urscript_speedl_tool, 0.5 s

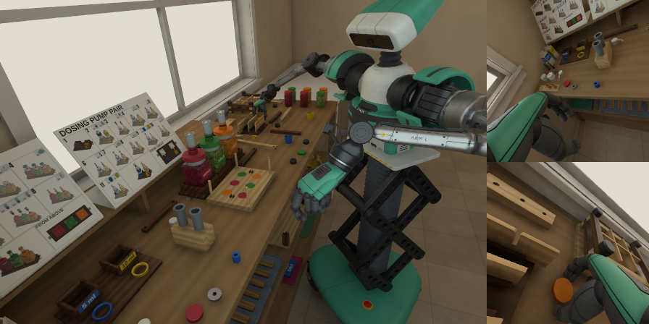R 43 655 1750, 0 100 0, -79 0 61, 51, tips 15 12 125, 24 80 126, 6 77 126, -10 40 66, -21 39 59. L 122 464 557, 1 100 1, 96 -1 27, 38, tips 15 -20 125, 24 -73 125, 7 -73 126, -10 -40 66, -21 -39 60. Base. Camera 670, -5 48 87, 99 10 0

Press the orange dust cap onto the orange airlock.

speedl(in_tool([0.001, -0.002, 0.002, 0.00, 0.00, 0.00]), a=5) # right
rq_move(189) # right
set_thumb([0.000, 0.016, 0.000]) # right
set_index([0.000, -0.015, 0.000]) # right
set_middle([0.000, -0.017, 0.000]) # right
set_ring([0.000, 0.000, 0.000]) # right
set_little([0.000, 0.000, 0.000]) # right
speedl(in_tool([0.000, 0.000, 0.000, 0.00, 0.00, 0.00]), a=5) # left
rq_move(153) # left
set_thumb([0.000, 0.000, 0.000]) # left
set_index([0.000, 0.000, 0.000]) # left
set_middle([0.000, 0.000, 0.000]) # left
set_ring([0.000, 0.000, 0.000]) # left
set_little([0.000, 0.000, 0.000]) # left
set_base([0.000, 0.000, 0.000])
